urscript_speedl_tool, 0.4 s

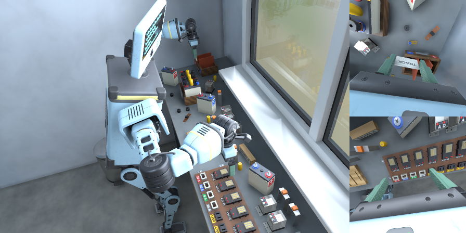R 76 909 724, 0 100 0, 22 0 -97, 110. L -7 919 1691, 0 100 0, -17 0 99, 63. Base. Camera 1113, -10 65 75, 99 15 0

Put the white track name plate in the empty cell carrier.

speedl(in_tool([0.000, 0.000, 0.000, 0.00, 0.00, 0.00]), a=5) # right
rq_move(0) # right
speedl(in_tool([-0.032, 0.166, 0.191, 0.00, 0.00, -0.12]), a=5) # left
rq_move(132) # left
set_base([0.000, 0.000, 0.000])
